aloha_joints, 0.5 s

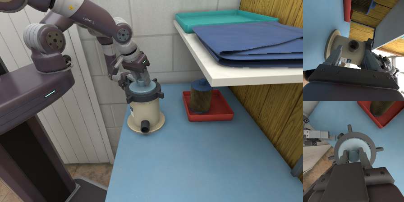R joints -55 46 19 59 14 36 -33, 376 318 1031, 9 37 -93, 98 -21 1, 35. L joints 86 60 48 71 -109 -87 -84, 288 421 923, 92 -40 -6, 9 5 99, 68. Torso joints 788. Base. Camera 671 -225 1333, -36 75 -55, 92 40 -6
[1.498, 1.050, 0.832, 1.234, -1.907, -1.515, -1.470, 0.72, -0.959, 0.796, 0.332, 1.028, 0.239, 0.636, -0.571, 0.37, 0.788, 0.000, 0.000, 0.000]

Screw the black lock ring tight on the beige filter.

[1.487, 1.047, 0.836, 1.238, -1.897, -1.514, -1.474, 0.72, -0.954, 0.780, 0.342, 1.042, 0.257, 0.630, -0.589, 0.62, 0.788, 0.000, 0.000, 0.000]
